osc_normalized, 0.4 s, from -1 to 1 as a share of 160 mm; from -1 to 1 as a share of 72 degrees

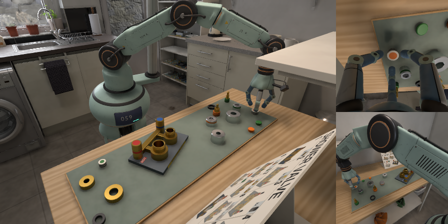R 422 480 52, 0 -1 -100, -42 -91 1, 45, tips 0 -30 146, 26 15 147, -26 15 147. Base. Camera 901 -203 469, -77 39 -51, 46 89 -2

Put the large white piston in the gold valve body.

[-0.001, -0.017, -0.057, 0.000, 0.000, 0.000, 0.38, 0.000, 0.000, 0.000, 0.000, 0.000, 0.000, 0.000, 0.000, 0.000, 0.000, 0.000, 0.000]
